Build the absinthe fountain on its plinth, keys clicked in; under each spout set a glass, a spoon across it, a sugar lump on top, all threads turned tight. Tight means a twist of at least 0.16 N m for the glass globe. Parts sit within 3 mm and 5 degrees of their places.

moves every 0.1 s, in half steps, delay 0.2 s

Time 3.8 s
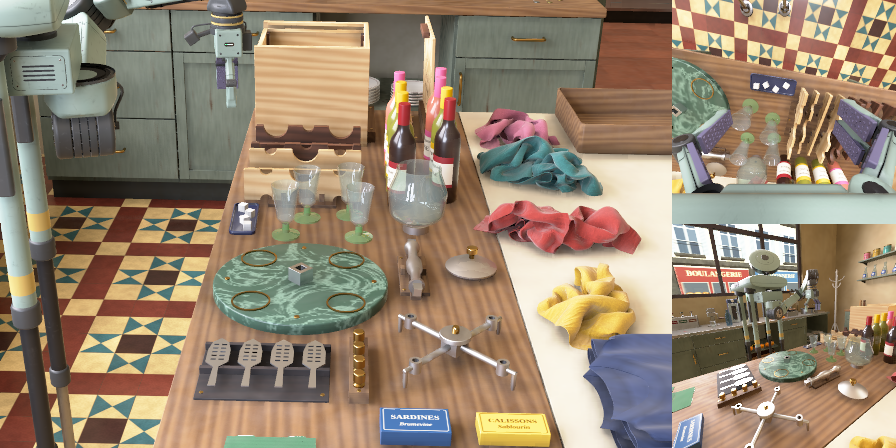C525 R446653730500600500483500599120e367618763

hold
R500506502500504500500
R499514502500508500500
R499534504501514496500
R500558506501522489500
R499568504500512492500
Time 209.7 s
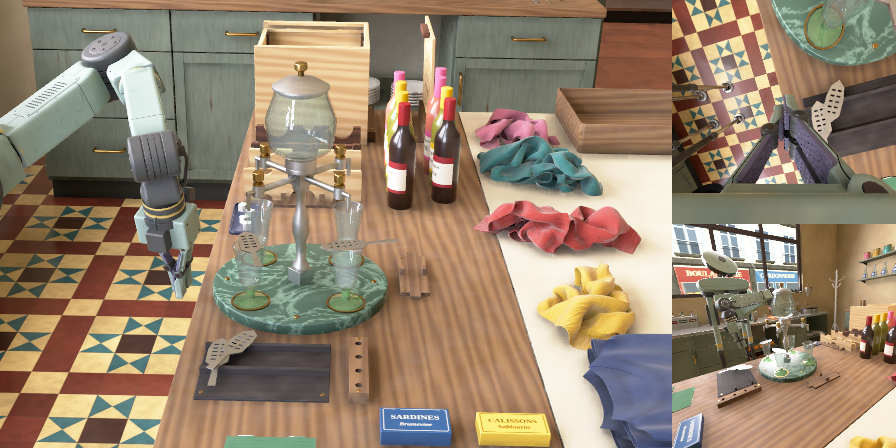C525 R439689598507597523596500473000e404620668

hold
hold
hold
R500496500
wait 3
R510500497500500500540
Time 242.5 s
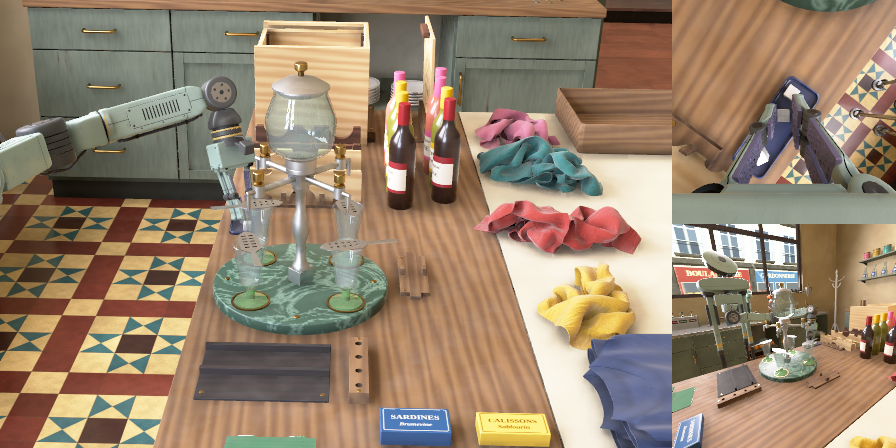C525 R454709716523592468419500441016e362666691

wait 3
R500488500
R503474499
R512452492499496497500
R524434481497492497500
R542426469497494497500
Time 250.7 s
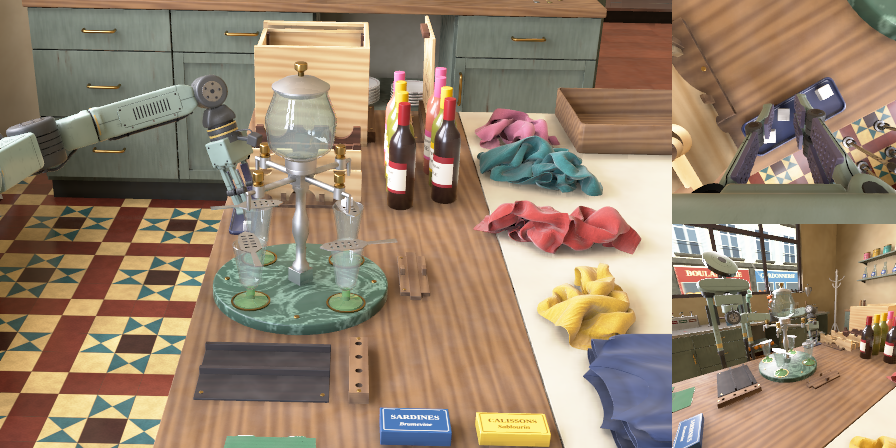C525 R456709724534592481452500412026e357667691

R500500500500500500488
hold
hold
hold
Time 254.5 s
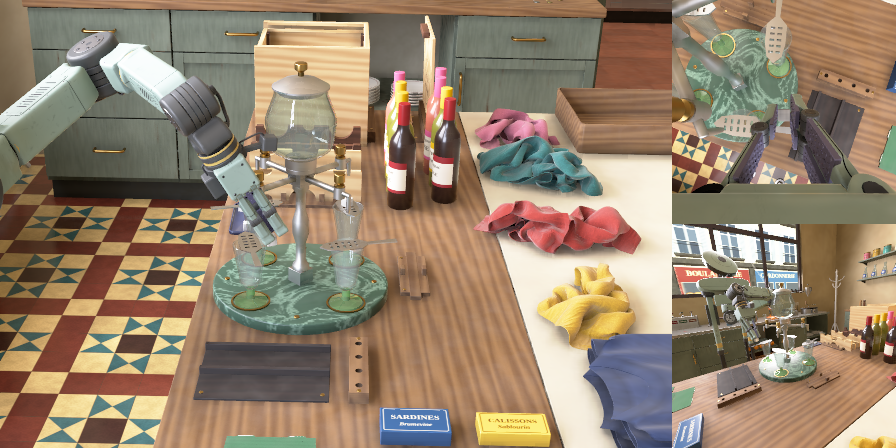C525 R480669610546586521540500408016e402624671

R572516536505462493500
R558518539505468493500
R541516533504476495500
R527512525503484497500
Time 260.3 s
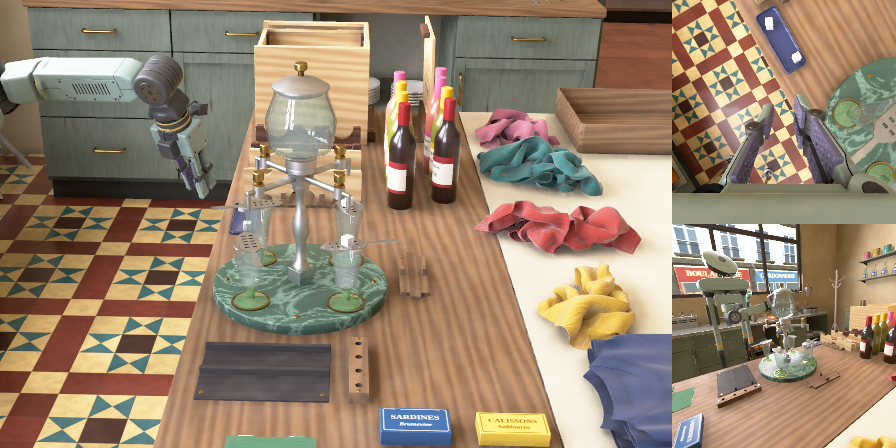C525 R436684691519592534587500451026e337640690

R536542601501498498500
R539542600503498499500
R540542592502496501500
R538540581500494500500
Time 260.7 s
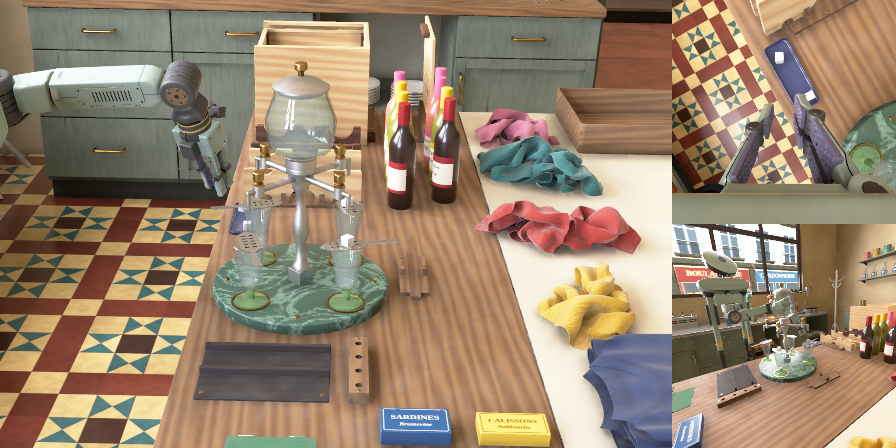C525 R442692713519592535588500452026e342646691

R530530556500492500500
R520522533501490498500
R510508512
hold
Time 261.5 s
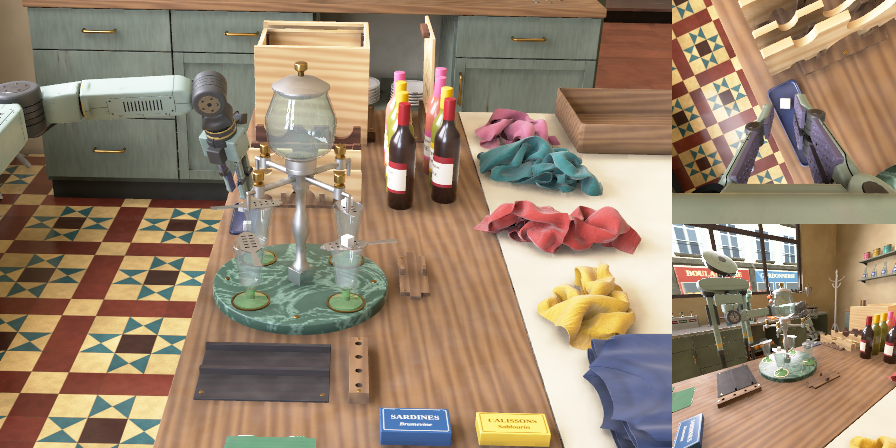C525 R449701729516592536591500458026e350649692

hold
R504508506
R507518509
R510532514
R511538515
R507534511
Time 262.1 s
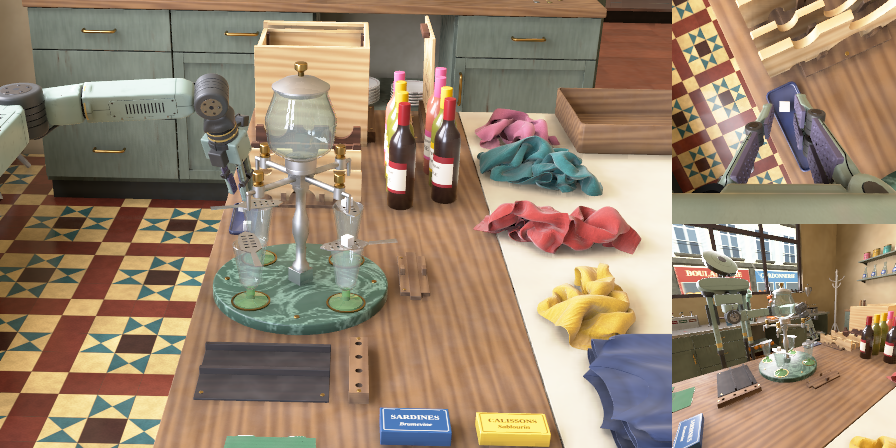C525 R451704731516592536591500458026e352651692

R503526503
R499514502500500500500
R500504500
hold
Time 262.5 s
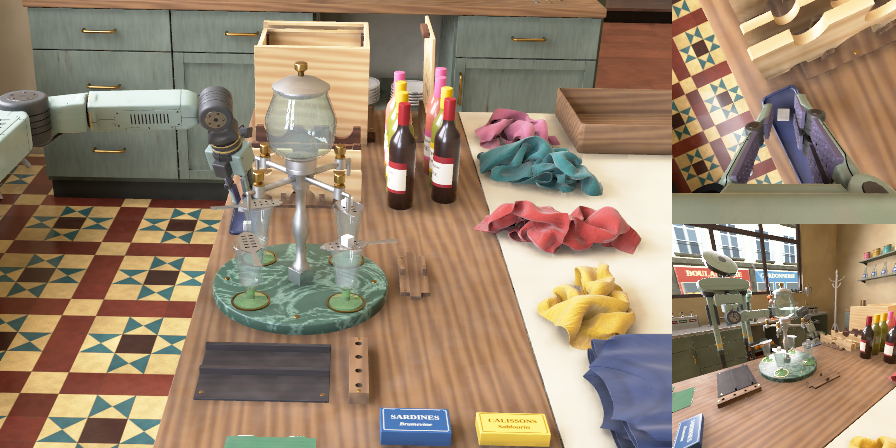C525 R452710732516592536591500458026e353654692

R500498500500500500488
hold
R500500500
hold
hold
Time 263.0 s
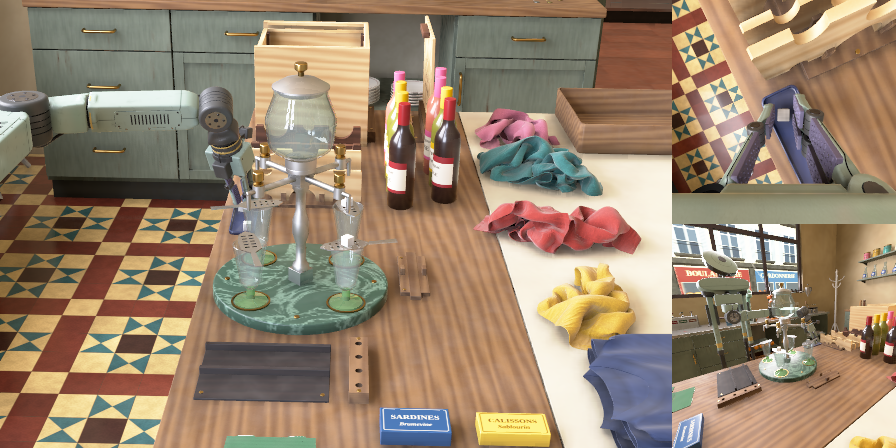C525 R452710732516592535591500458016e353654692

hold
R500486500
R500470500500504500500
R500456494500524500500
R499452485499546502500
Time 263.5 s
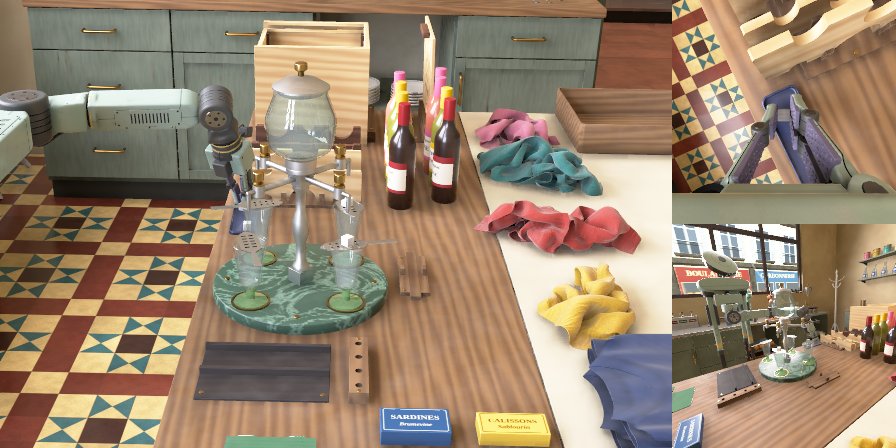C525 R452707732517592535590500457016e353652692

R498452471497560501500
R496452460497566501500
R493454450497568501500
R488454440499570502500e467502498
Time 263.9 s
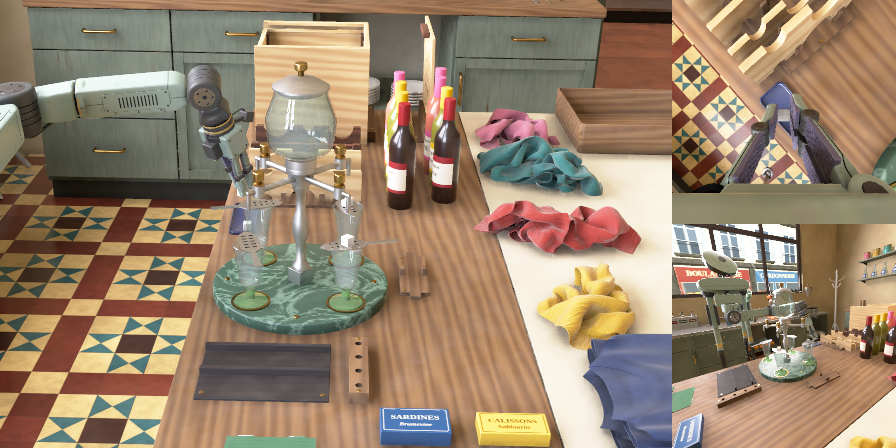C525 R451697727528593526567500426016e346649692

R486458430499570502500
R485460422497570501500
R485460415497570501500
R489460410499568502500
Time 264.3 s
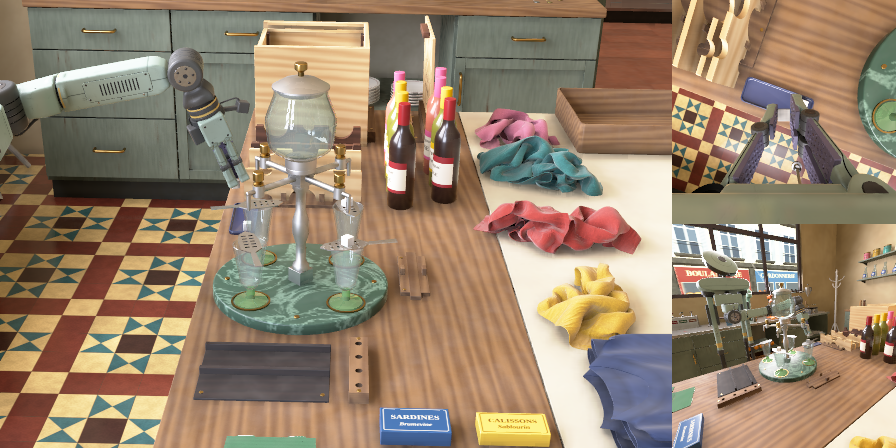C525 R448687712536593509522501403016e339649691

R497458411499568502500
R506456410498570499500
R521458412496570499500
R533464414496568499500
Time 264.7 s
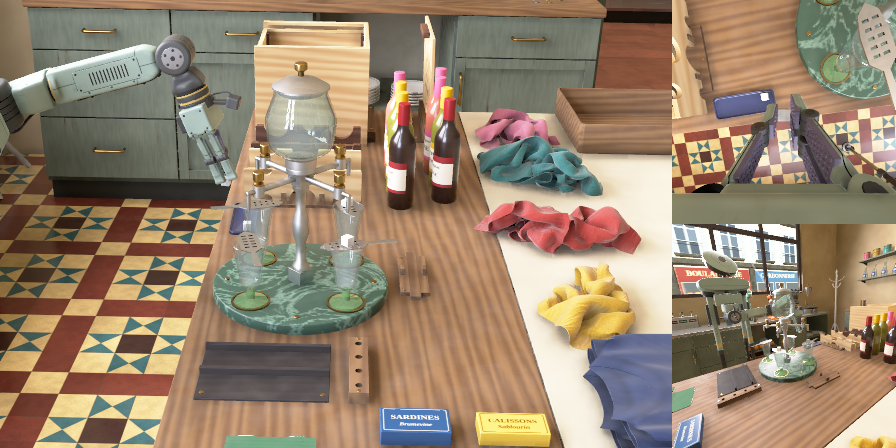C525 R447678694536593491472501404016e340648691

R550476414496562499500
R556494421499552497500
R545506442499532497500
R531510465498516499500
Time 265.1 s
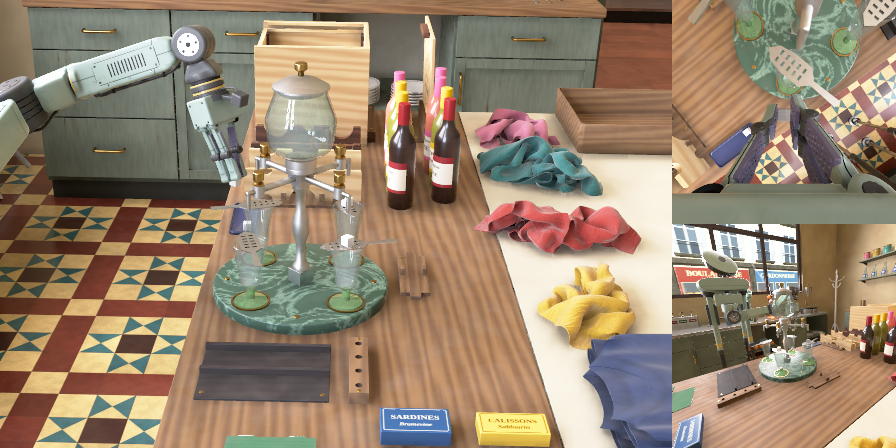C525 R456673676529592475434500425016e354648692

R514506486
R504502495
hold
hold
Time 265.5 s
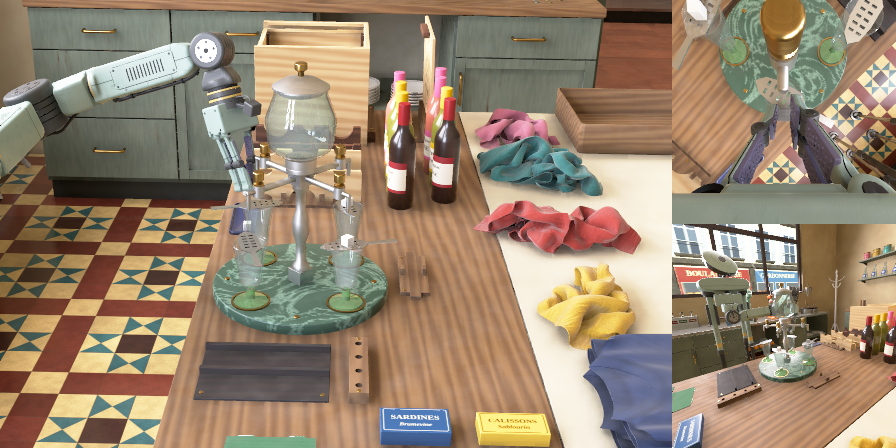C525 R460674671527592472429500430016e359649692

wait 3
R506502496
R512504490
R519506484
R520508480
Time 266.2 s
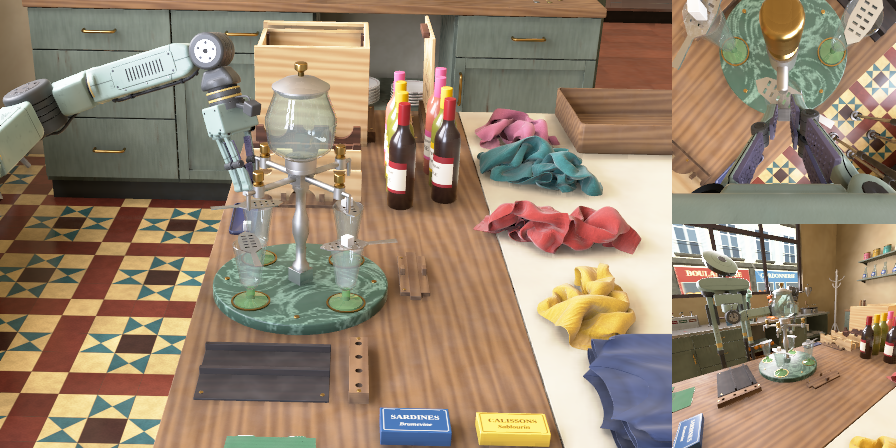C525 R461675671528592472429500430016e360649692

R516510485
R510510491
R504506495
hold
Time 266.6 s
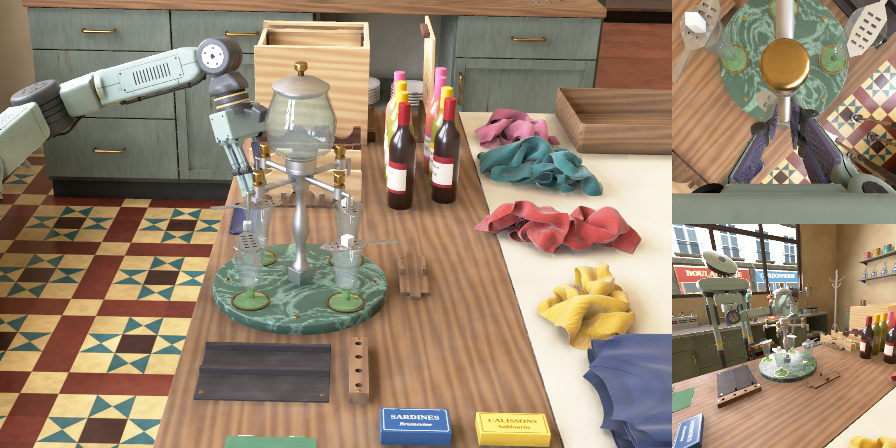C525 R465676667527592472429500430016e363649691

hold
hold
R500500500500500500506
hold
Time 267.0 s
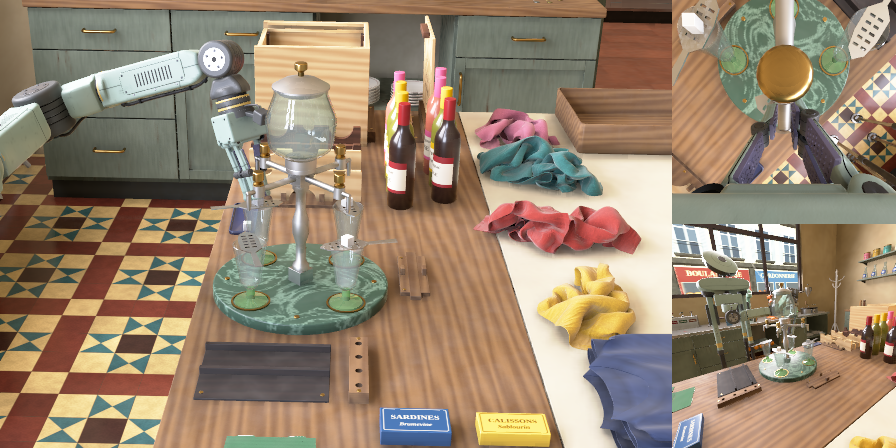C525 R465677667527592472429500430016e363649691

hold
hold
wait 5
R493492508
R485484518
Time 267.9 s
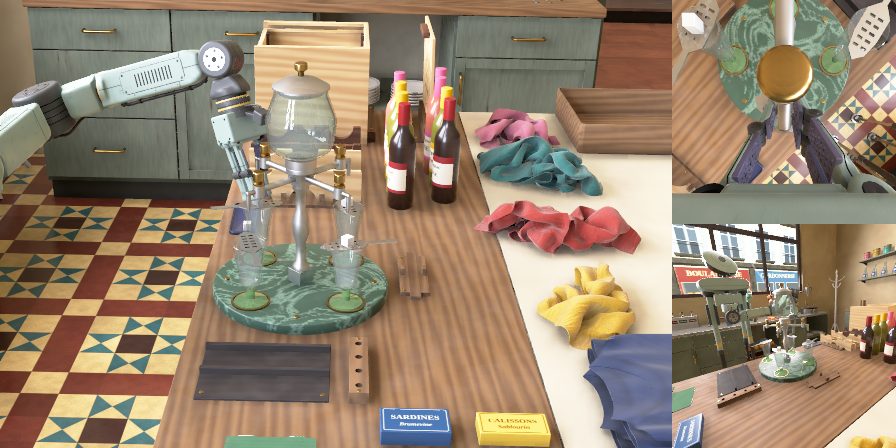C525 R465677667527592472429500430022e363649691

R466474539
R453474557502496501500
R447488578502486501500
R448512587501474503504
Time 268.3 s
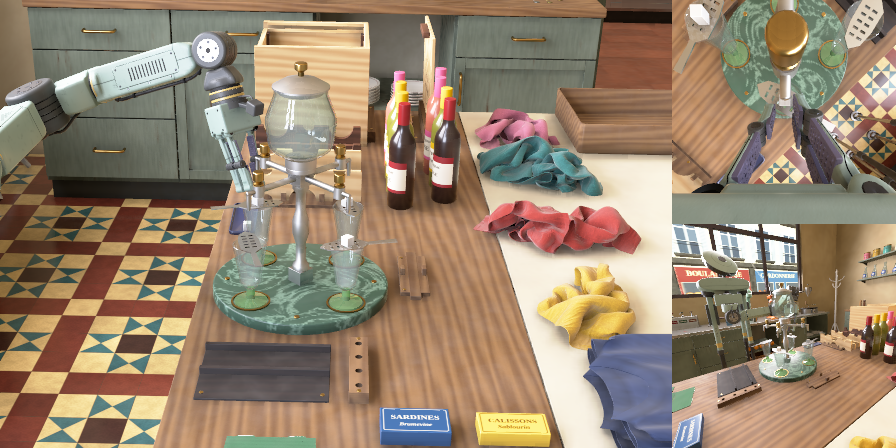C525 R459672674528592473430500429022e357648692

R459540591499458502500
R472556590500448500500
R485570586500442500500
R497576576500440500500
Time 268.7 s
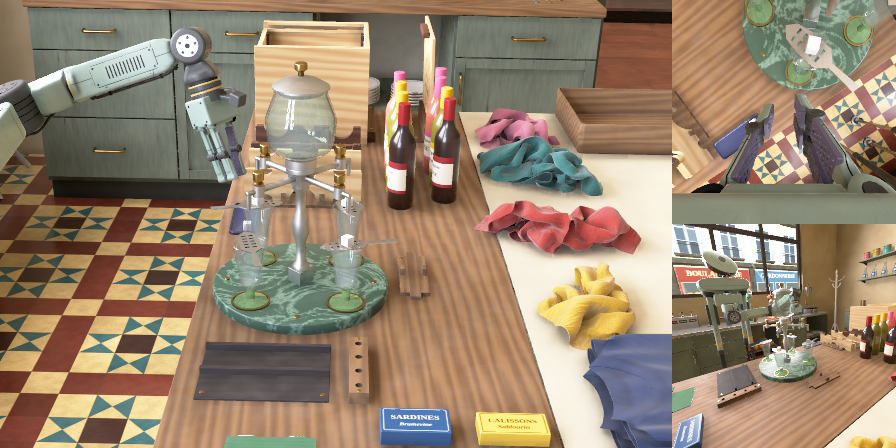C525 R450679693534592481452500412026e345651692

R506582562500442500500
R510578547503448499500
R511560528503462499500
R510538512503476499500
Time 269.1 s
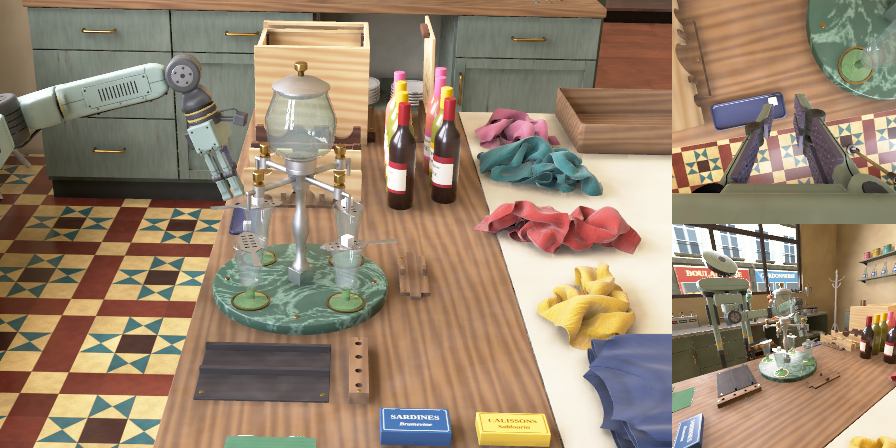C525 R450695707538592496490499400026e340657691

R507518503501488498500
hold
hold
hold
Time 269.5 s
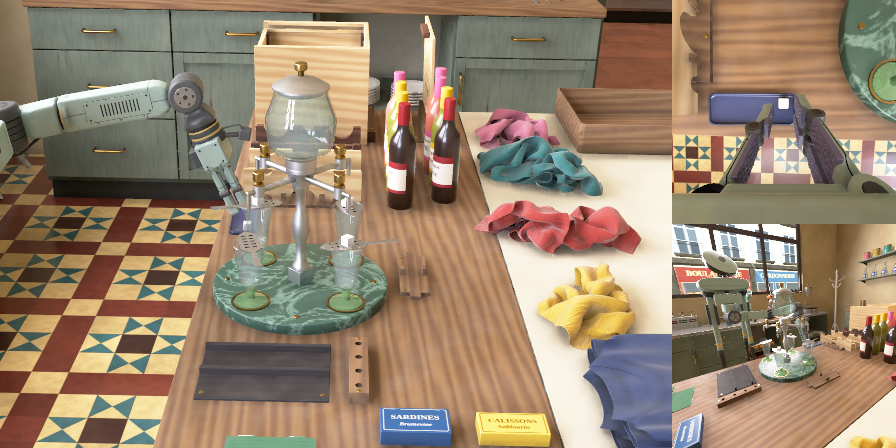C525 R452701708539592501502500400026e340659691

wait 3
R504508500
R511516500499500502500
R517530500
R519540501
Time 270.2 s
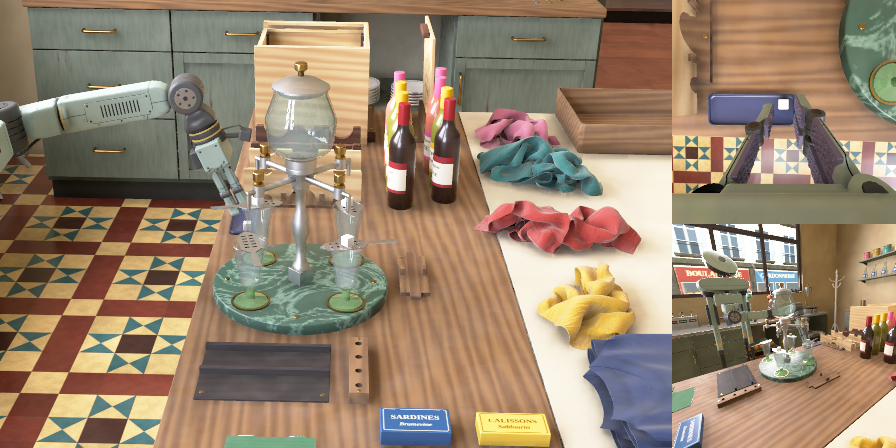C525 R453702708539592501502500400026e341659691

R513536501
R506526500
R502514501
hold
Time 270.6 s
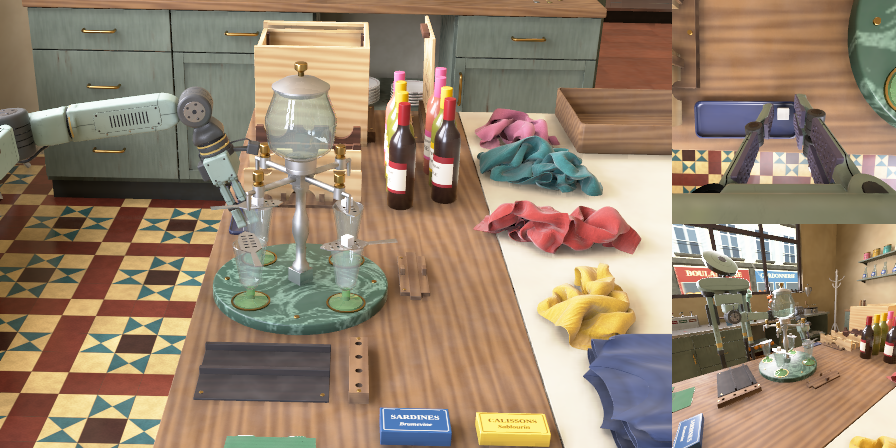C525 R456709708539592500502500400026e344662691

hold
R500500500502502501488
hold
R500500500500500500500
hold
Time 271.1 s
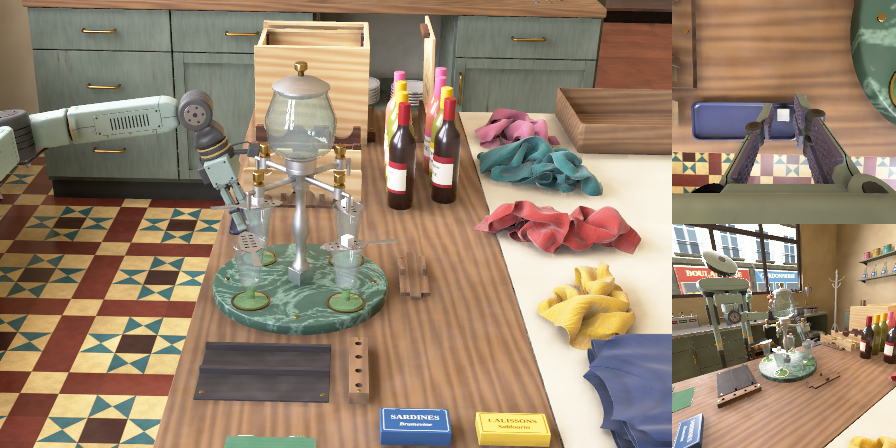C525 R456709708538592501501500400021e344663691

hold
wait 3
R500486500
R501468498
R497438490500492500500e501472503
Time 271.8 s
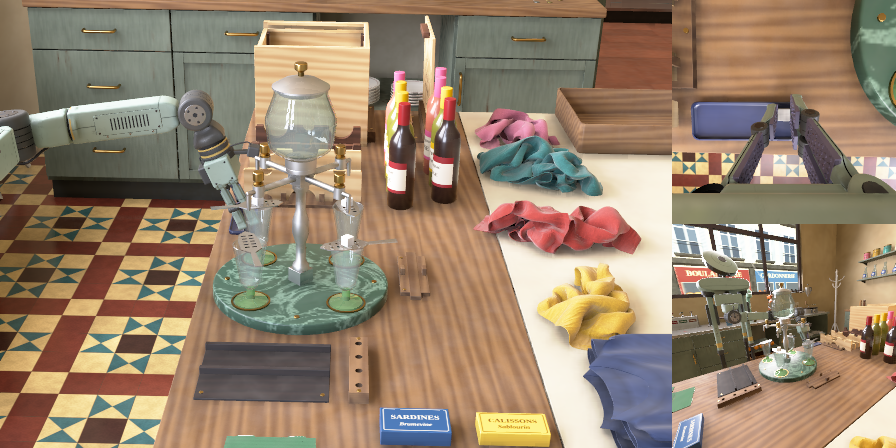C525 R456709708539592500502500400016e344662691

R495416479500482500500e497460501
R492404459499474502500
R489404438499470502500
R485416422499468504500
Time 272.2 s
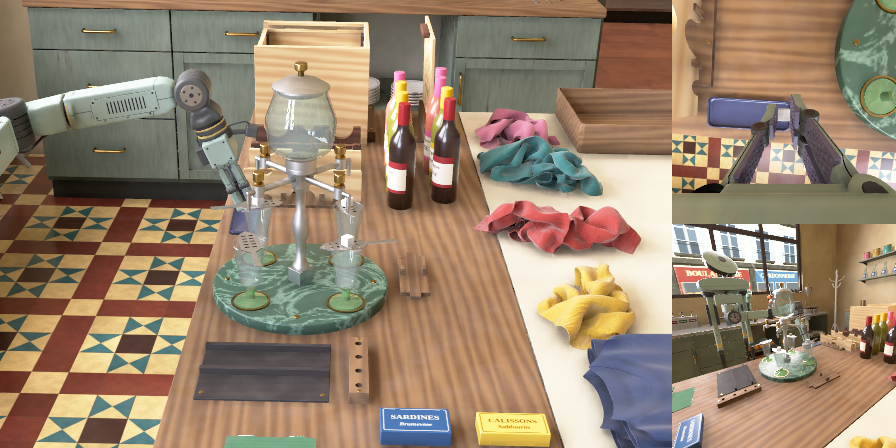C525 R455693704538592505513500401016e343654692

R484428413499470504500
R485438404499476504500
R486446396498480506500
R485458392497484507500
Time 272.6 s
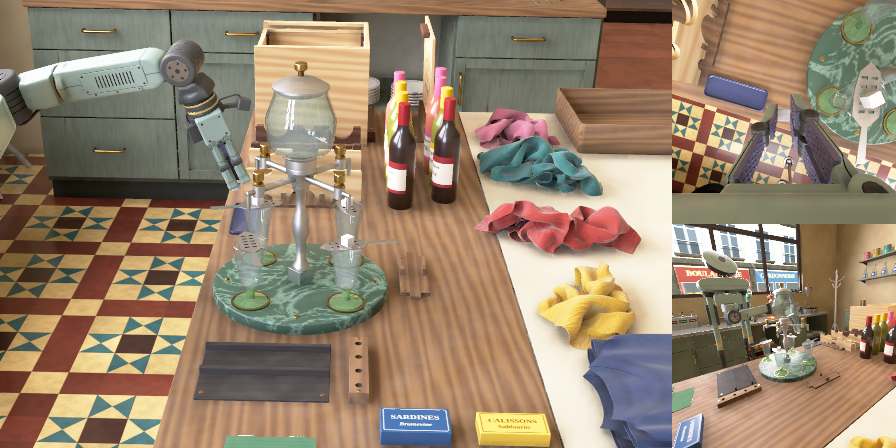C525 R452677686535593512533500406016e343641691

R487466388497490507500
R488476384496496505500
R489484382496500505500
R494492380496504505500
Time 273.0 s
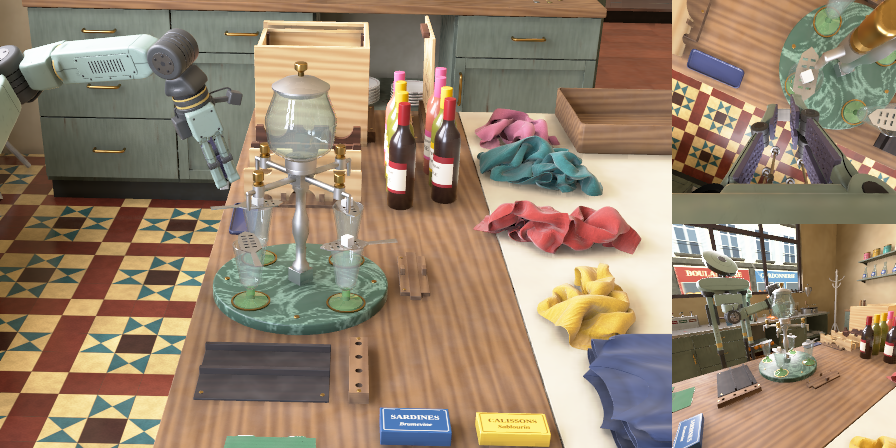C525 R449669663530594514541501409016e349631689

R498500380496506505500
R504508382497508503500
R512514385
R523518395501494496500e588476476
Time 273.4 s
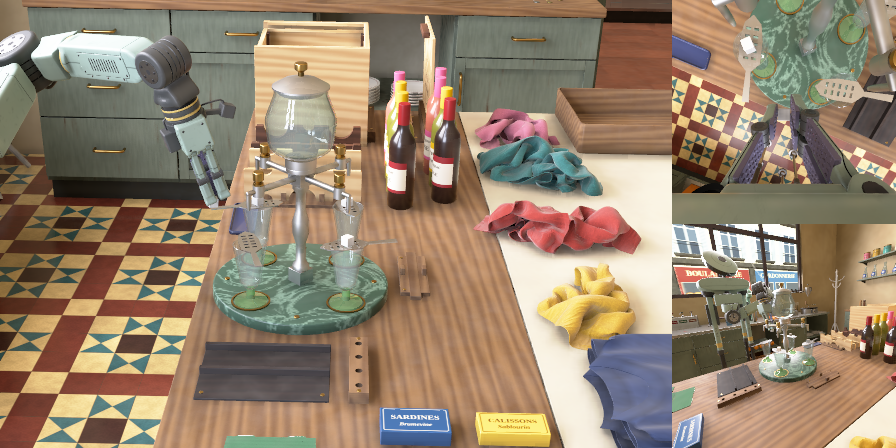C525 R448669638528595512538500408016e361624687

R533518408503482493500e604498473
R536516439504472489500e590498470
R537512471504464491500e566488472
R531508497503462493500e549496478
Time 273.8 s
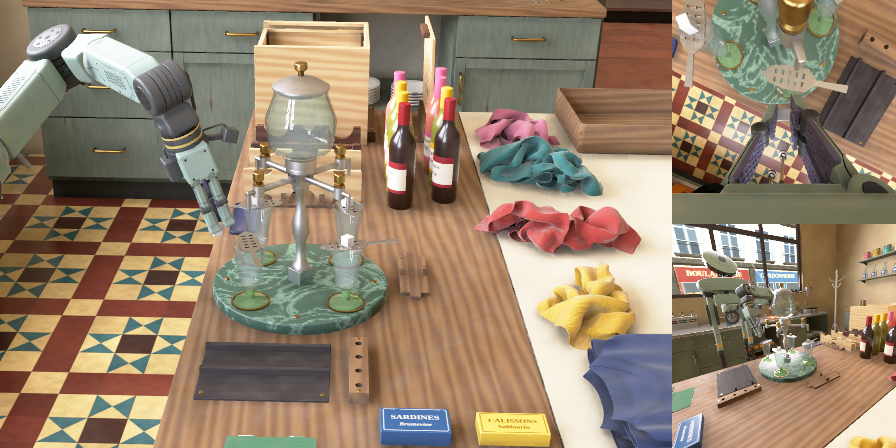C525 R454672619530594517548501412016e381621681

R526508505502466494500e544514487
R518510509501474496500e531516492
R512506507501482498500
hold
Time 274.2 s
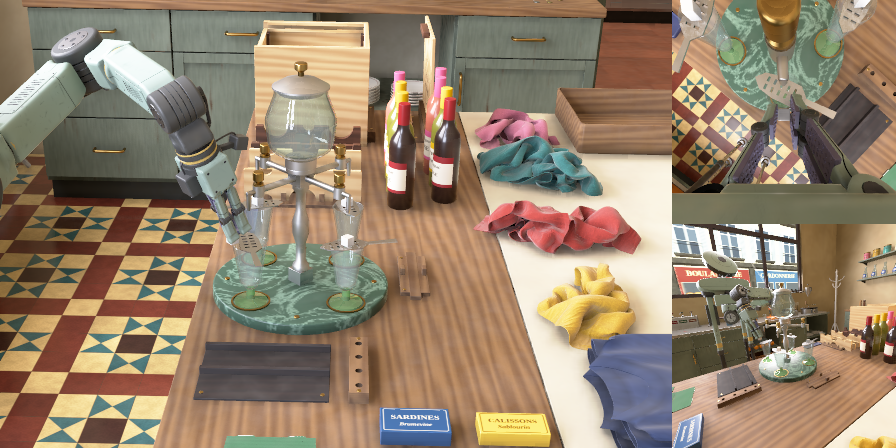C525 R460674620529592526568500426016e390622677

R501500503
hold
hold
hold
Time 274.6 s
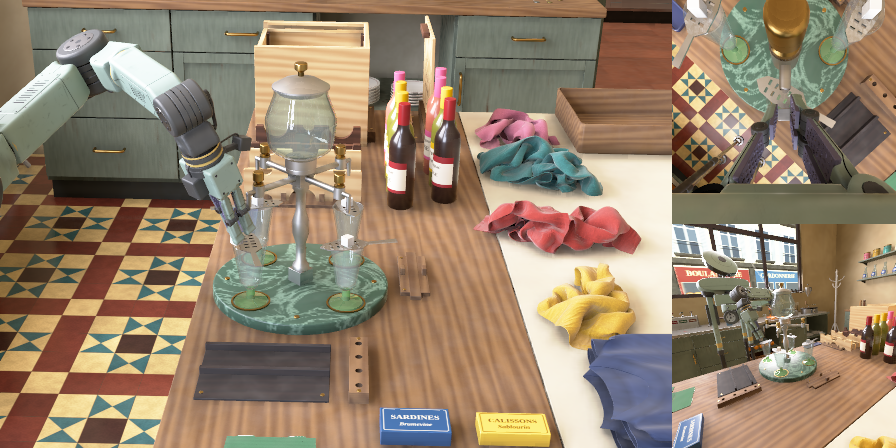C525 R460675620528592527570500429016e390622677

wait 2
R505502504
R511502511
R519504518
R523506519
R518510515
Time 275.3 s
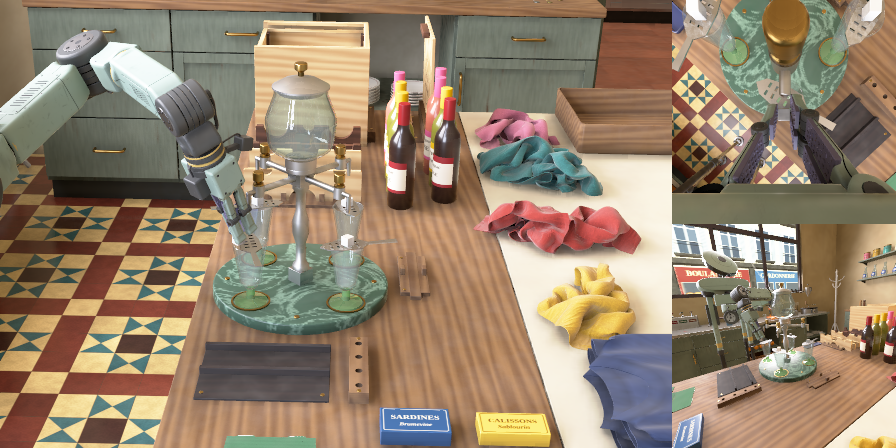C525 R462675622528592527570500429016e390622677

R511510511
R505506504
hold
hold
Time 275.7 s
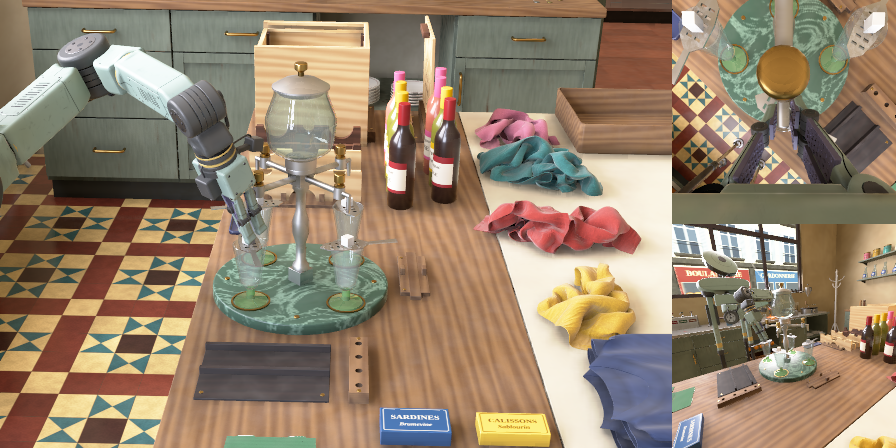C525 R465676625528592527570500429016e391624678

R500502500500500500506
hold
hold
hold
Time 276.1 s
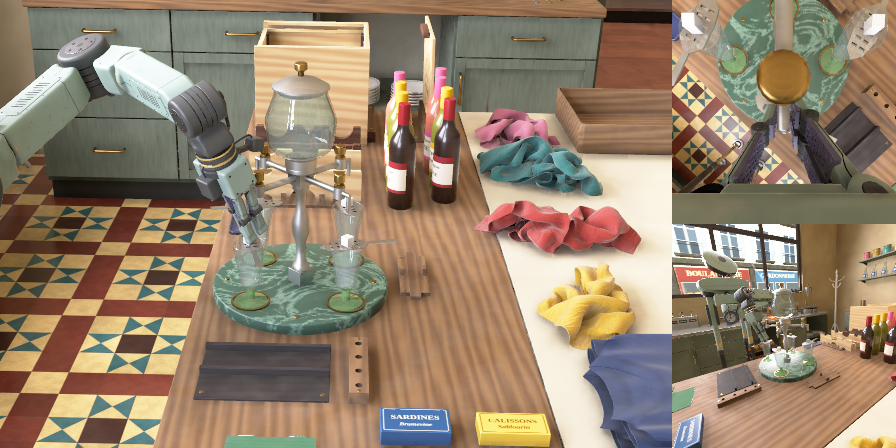C525 R465677625528592527570500429019e391624678

hold
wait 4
R492492493
R482480480
R474460460500502500500
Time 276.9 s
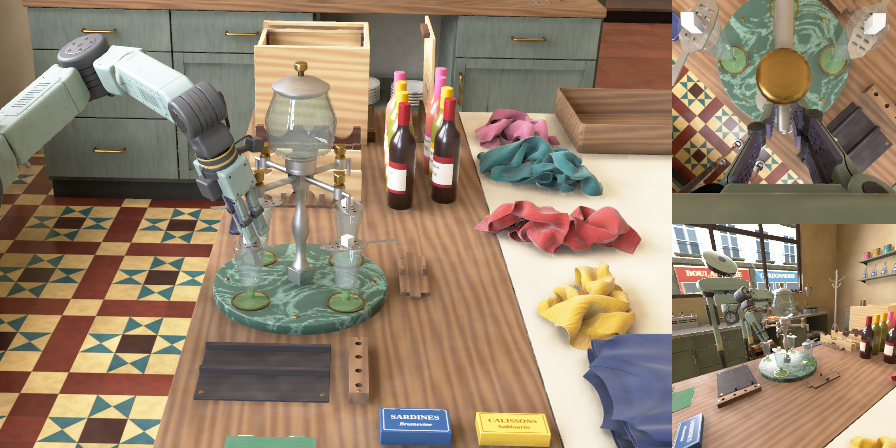C525 R464676624528592527570500429022e390623678

R474440445499502502540
R483420442499500502540
R495406447500496500540
R504402456503498499540
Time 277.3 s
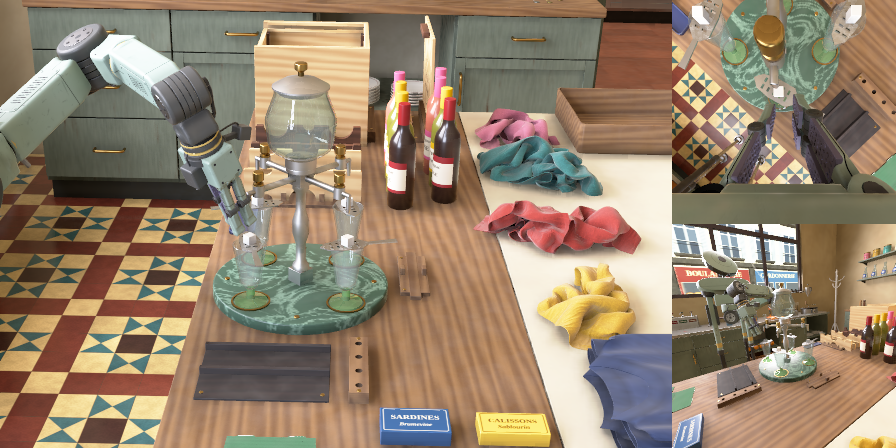C525 R460664614528592527570500428025e393616673

R508408467503500499540
R510430480500500500540
R507454488500500500540e511488483
R504482495500500500540e507498492
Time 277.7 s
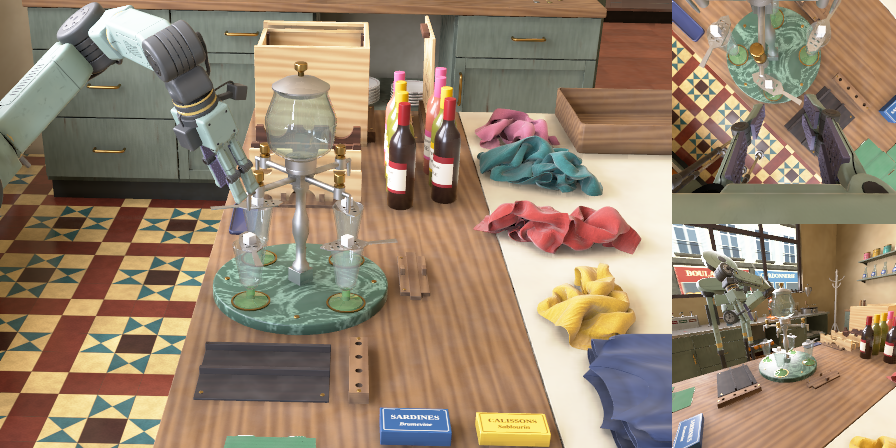C525 R461646607528592528570500429058e396606665

R503496499500500500540
R502500501500500500540
R500500500500500500535
hold
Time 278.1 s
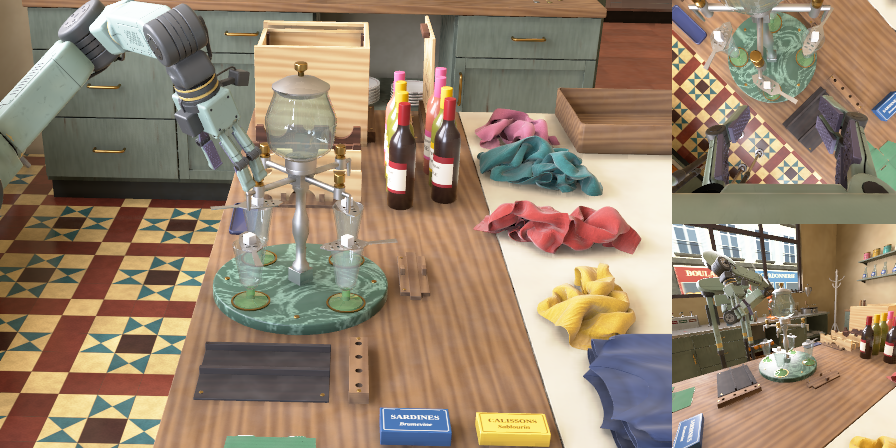C525 R461643606528592528570500429093e397606664

hold
hold
hold
hold
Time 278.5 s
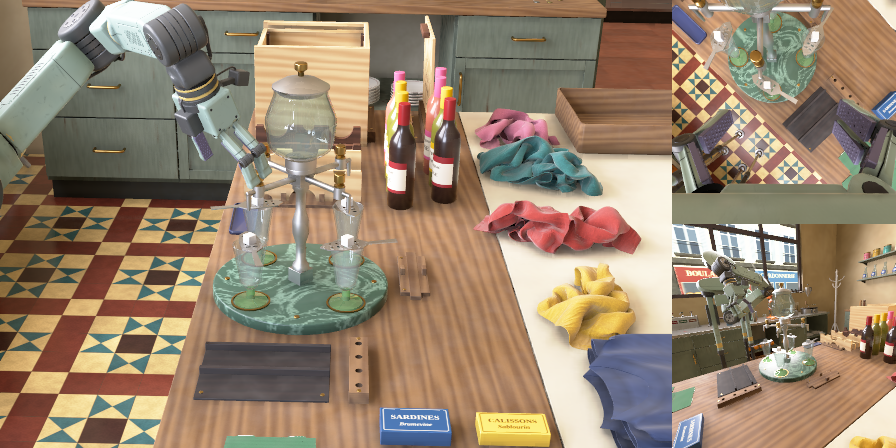C525 R461643606528592528570500429119e397606664

hold
hold
hold
hold
